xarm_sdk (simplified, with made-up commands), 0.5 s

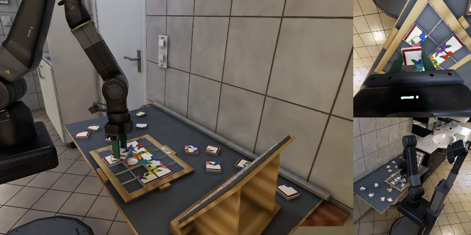R 351 -232 81, 0 0 -100, 72 70 0, 51. Base. Camera 98 -869 500, 56 72 -40, 80 -60 4
arm.set_servo_cartesian([351.1, -231.6, 80.5, -180.0, 0.2, 134.0])
arm.set_gripper_position(391)
base.move(0.0, 0.0, 0.0)

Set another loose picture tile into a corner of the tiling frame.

arm.set_servo_cartesian([332.5, -145.7, 60.8, -180.1, -0.1, 94.6])
arm.set_gripper_position(353)
base.move(0.0, 0.2, 0.0)
